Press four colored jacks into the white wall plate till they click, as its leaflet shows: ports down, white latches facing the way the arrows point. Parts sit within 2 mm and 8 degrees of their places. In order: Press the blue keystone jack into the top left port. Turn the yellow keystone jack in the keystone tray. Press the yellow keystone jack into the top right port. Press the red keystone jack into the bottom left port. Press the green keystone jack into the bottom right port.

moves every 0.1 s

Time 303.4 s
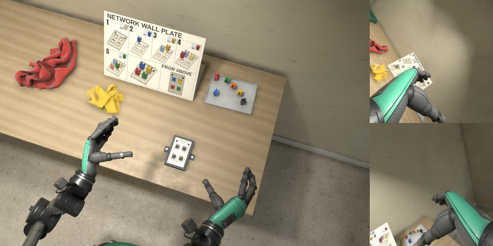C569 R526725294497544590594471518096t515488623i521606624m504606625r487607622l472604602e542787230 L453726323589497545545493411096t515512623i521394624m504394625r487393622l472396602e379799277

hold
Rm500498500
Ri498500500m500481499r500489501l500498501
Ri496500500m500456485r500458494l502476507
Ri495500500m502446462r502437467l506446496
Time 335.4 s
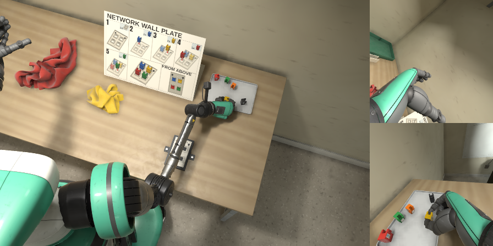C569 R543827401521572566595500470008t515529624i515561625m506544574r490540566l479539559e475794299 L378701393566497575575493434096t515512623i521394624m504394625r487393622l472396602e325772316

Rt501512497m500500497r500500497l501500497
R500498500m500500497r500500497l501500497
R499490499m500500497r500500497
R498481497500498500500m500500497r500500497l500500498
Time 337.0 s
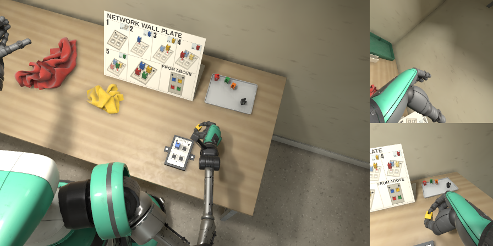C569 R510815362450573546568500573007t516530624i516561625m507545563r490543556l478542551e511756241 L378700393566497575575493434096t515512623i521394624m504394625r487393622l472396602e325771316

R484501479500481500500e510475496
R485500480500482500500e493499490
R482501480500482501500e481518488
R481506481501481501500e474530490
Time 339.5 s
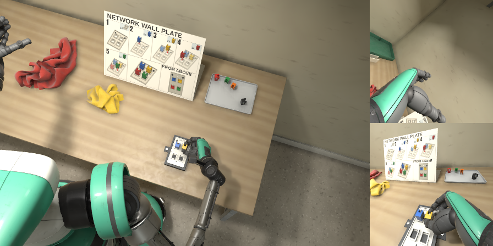C569 R497826347434572521530500595007t516530624i516561625m507545563r490543556l478542551e496769238 L378701393566497575575493434096t515512623i521394624m504394625r487393622l472396602e325772316

hold
hold
Rt502516495i502485495m500500501r500500501l501500501
Rt503528488i504474488m500500502l501499501
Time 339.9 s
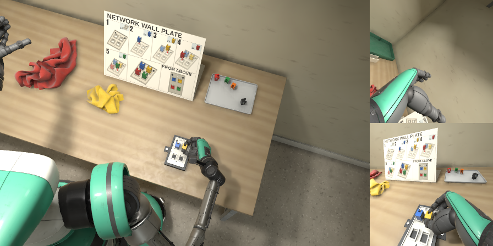C569 R497826347434572521530500595007t517531624i516561625m507545563r490543556l478542551e496770238 L378701393566497575575493434096t515512623i521394624m504394625r487393622l472396602e325772316

Rt505537482i507464481m500500501
R500503500t504537482i507464480
R500505500m500500499r500500499
R500508499l500501499
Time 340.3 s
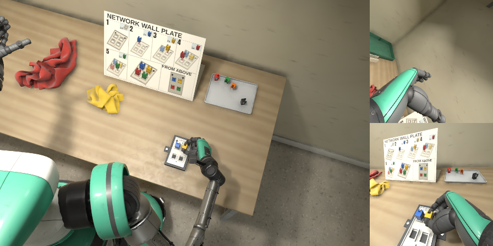C569 R498827347434572521530499596005t518532624i516561625m507545563r490543557l479541551e496770238 L378701393566497575575493434096t515512623i521394624m504394625r487393622l472396602e325772316

R500510499
R499511499
R499513499
R501500500499500500500
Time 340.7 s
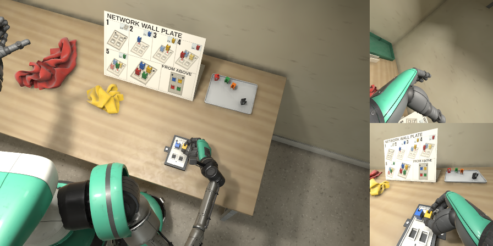C569 R498827347434572522530498596005t519532624i516560625m507545563r490543556l478542551e496771238 L378700392566497575575493434096t515512623i521394624m504394625r487393622l472396602e325772316

R500500500
Rt502536482i508463480
hold
hold
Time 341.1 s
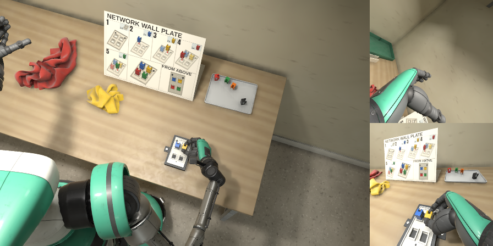C569 R498827347434572521529499596005t518532624i516561625m507545563r490543556l478542551e496770238 L378701393566497575575493434096t515512623i521394624m504394625r487393622l472396602e325772316

hold
R500500500500500500500
hold
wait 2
R500500500
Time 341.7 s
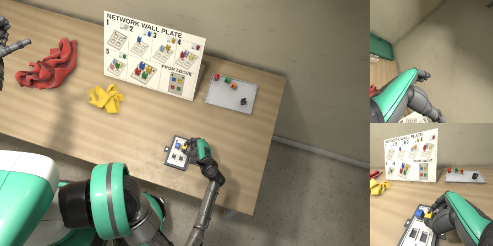C569 R497827347434572521529499596006t517532624i515561625m507545563r490543556l478542551e495770238 L378701393566497575575493434096t515512623i521394624m504394625r487393622l472396602e325772316

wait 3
Rt503528488i506471486
Rt501510497i502489497
Rt500499500i500501500
Rt500499500i500501500
Rt500499500i500502500
Rt500499500i500502500
Rt500496500i500504500m500500502r500499501l500499501
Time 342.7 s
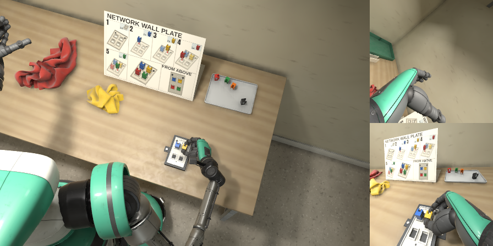C569 R497827347434572521529499596010t517529624i516564626m507545563r490543556l478542551e496770238 L378701393566497575575493434096t515512623i521394624m504394625r487393622l472396602e325772316

Rt498495500m500498504r500497503
Rt498497500m500498507r500498506l501498505
Rm500499507l500499503
R500498500t499501500m500500503r500500503l501499506
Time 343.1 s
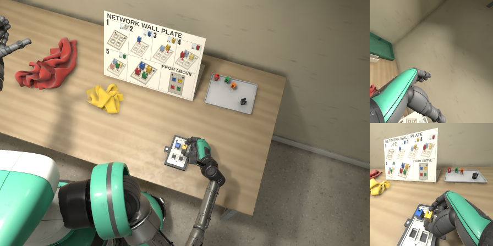C569 R497827347434572521529499596014t516525624i515567626m507542570r490540561l478540555e496770238 L378701393566497575575493434096t515512623i521394624m504394625r487393622l472396602e325772316

R500491501500501500500m500500502r500500502
R502483504499502500500m499500502r500500502l501499504
R506476512500506500500r500500502
R511474522500510500500m500501502r500500502l500500501
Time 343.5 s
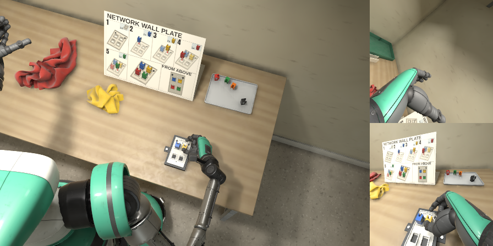C569 R499821349435572523533500594014t515526624i516568626m506542572r490540564l479539559e497768237 L378701393566497575575493434096t515512623i521394624m504394625r487393622l472396602e325772316

R518480536499517499500r500500502
R523489548499523499500e517506524
R526496556499527499500e506523534
R527499558499528498500m500500501e491539544
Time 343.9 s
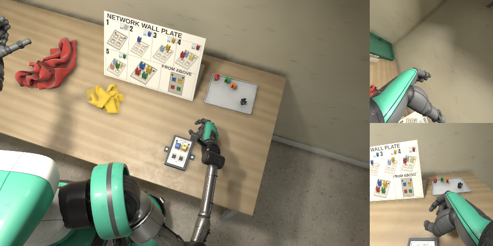C569 R508816367445574539559501581014t515526624i516568626m507543574r490540566l479539560e503771246 L378701393566497575575493434096t515512623i521394624m504394625r487393622l472396602e325772316

R527500559498528498500e479547554
R527502559498529499500e472546563
R527502560498529499500
R526503560497529498500
